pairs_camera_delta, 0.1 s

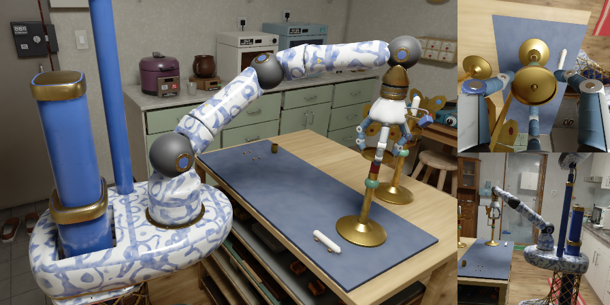R 389 1 868, -2 90 43, -100 2 -9, 73, tips 0 -43 146, 39 23 146, -39 23 146. Base. Camera 1410, 2 -90 -43

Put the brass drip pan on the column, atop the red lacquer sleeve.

position x=+0 y=+1 z=+1 rotation rx=+0.1 ry=+0.0 rz=+0.0 grip=-2 thumb thumb_x=+0 thumb_y=-1 thumb_z=+0 index index_x=+1 index_y=+0 index_z=+0 middle middle_x=+0 middle_y=+1 middle_z=+1 | base forward=+0 left=+0 turn_left=+0.0
